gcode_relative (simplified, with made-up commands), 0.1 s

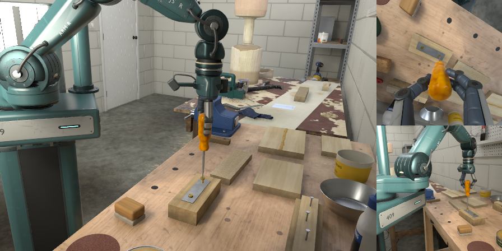R 293 414 185, 0 0 -100, -96 28 0, 19, tips 0 -18 121, 10 17 122, -10 15 122. Camera 890 146 417, -88 33 -33, 34 94 3

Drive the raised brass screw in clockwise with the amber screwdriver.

G91 G1 X-0.8 Y-1.6 Z-2.8 A-0.1 B0.0 C-0.5 S4.8
